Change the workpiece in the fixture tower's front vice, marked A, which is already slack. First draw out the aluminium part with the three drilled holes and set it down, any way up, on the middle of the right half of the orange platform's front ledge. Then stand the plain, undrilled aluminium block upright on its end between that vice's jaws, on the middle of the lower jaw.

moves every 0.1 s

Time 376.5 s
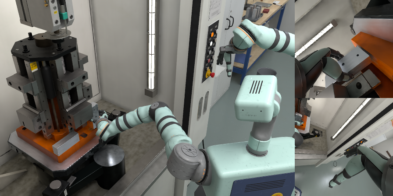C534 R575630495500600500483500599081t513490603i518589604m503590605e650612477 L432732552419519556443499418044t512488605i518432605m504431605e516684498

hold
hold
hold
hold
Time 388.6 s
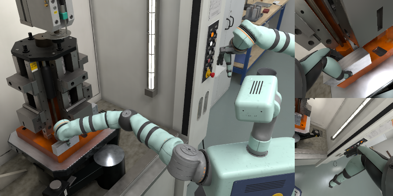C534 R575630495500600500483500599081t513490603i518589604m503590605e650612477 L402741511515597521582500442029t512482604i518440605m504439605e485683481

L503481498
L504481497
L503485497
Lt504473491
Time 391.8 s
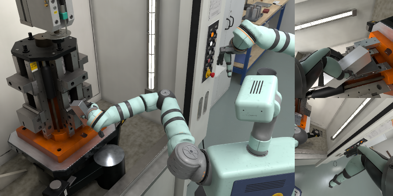C534 R575630495500600500483500599081t513490603i518589604m503590605e650612477 L431695513424549542462519409029t515482605i518441605m504440605e521669498

L509479511498512515500e502504501
L509479511498511515500e503503501
L508479512498511515500e503502501
L507481510498509513500e499502500
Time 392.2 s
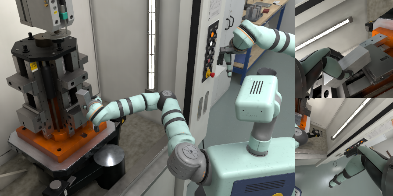C534 R575630495500600500483500599081t513490603i518589604m503590605e650612477 L433687520422534553445505417029t516482604i518440605m504440605e522670498

L506485507499507510500e498503500
L505491503500504506500e500500500
L503495500e500500500
L502496498t499473491e500500500
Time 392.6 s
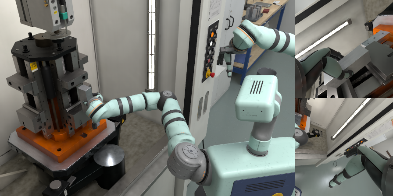C534 R575630495500600500483500599081t513490603i518589604m503590605e650612477 L434685522423528557441500419029t516482604i518440605m504440605e522671498

hold
L502497498
L499496501500500502500
L496496503500499504500
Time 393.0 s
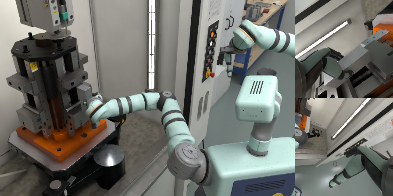C534 R575630495500600500483500599081t513490603i518589604m503590605e650612477 L433685522422527557441499419029t516482604i518440605m504440605e522671498

L493496505500499504500t498473491
L491496507
L490496508
L489496508
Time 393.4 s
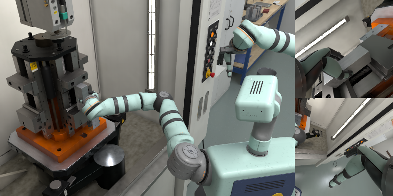C534 R575630495500600500483500599081t513490603i518589604m503590605e650612477 L428684526421525556441497419029t515482604i518440605m504440605e519672498

L490497507
L492497506
L497499503
L501500499
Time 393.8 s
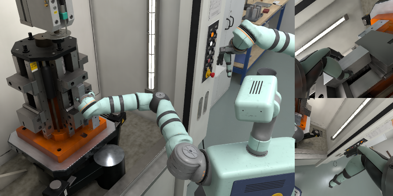C534 R575630495500600500483500599081t513490603i518589604m503590605e650612477 L424685529421525556441497419029t515482604i518440605m504440605e515672497

L502499498
hold
hold
hold
L502498498t498479494i499513496m500506498
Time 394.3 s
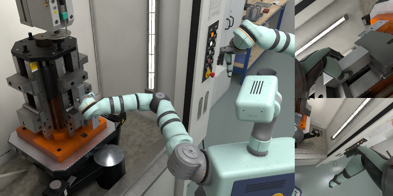C534 R575630495500600500483500599081t513490603i518589604m503590605e650612477 L424686529421525556442497419029t515482604i518440605m504440605e515672497

Lt499493498i500505499m500502499
Lt500501500i500499500m500499500
Lt500501500i500499500m500499500
Lt500502500i500498500m500498500
Lt500502500i500498500m500498500
Lt500506500i500495500m500495500
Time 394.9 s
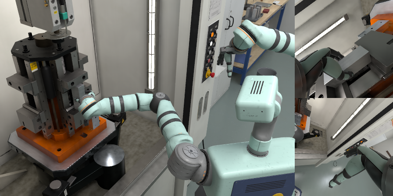C534 R575630494500600500483500599081t513490603i518589604m503590605e650612477 L424685529421525556442497419034t514485604i518438605m504438605e515672497

Lt499509500i500491500m500491500
Lt499507500
Lt499504500
Lt499501500
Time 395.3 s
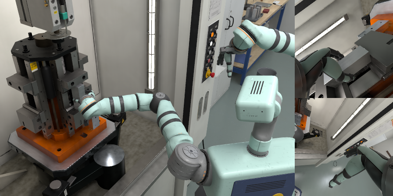C534 R575630494500600500483500599081t513490603i518589604m503590605e650612477 L424686529421525556442497419050t514492605i518430605m504430605e515672497

Li499500500
Li499500500
L506496495
L512495491t500501500i500499500m500499500
L519493487501499499500
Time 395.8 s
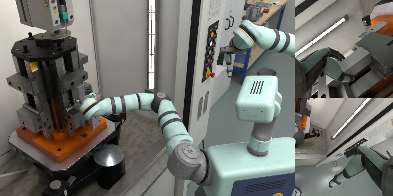C534 R575630494500600500483500599081t513490603i518589604m503590605e650612477 L426685527421525556442497419051t513493605i517429605m504429605e517672497

L525491483t500503500i500497500m500497500
L530489480501499499500
L533488480i500497500e525493502
L533488482t500503500i500497500m500497500e525493501
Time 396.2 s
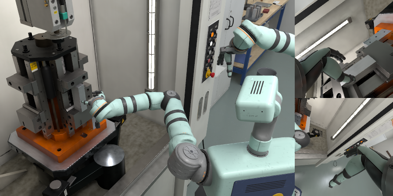C534 R575630494500600500483500599081t513490603i518589604m503590605e650612477 L438681519420525555443499418057t513495605i518426605m504426605e527670499

L530489484e523493500
L522492487t500503500i500498500m500497500
L515494491
L508496496
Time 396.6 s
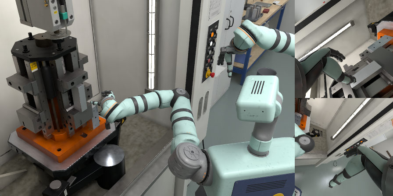C534 R576630494500600500483500599081t513490603i518589604m503590605e650612477 L448678514420525555443499418062t513498605i518423605m504423605e535668499

hold
L501498499
hold
hold
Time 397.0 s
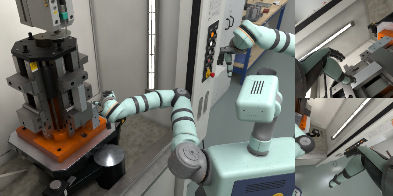C534 R575630495500600500483500599081t513490603i518589604m503590605e650612477 L449678514421526555443499418063t513499605i518423605m504423605e535668499

hold
hold
hold
hold
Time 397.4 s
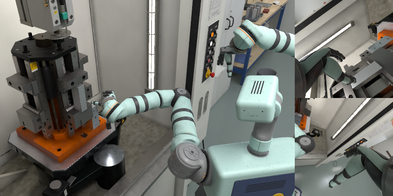C534 R575630494500600500483500599081t513490603i518589604m503590605e650612477 L449678514421526555443499418063t513499605i518423605m504423605e535668499

hold
hold
hold
hold
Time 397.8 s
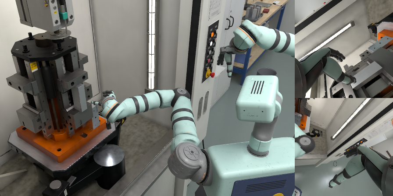C534 R575630494500600500483500599081t513490603i518589604m503590605e650612477 L449678514421526555443499418063t513499605i518423605m504423605e535668499

done
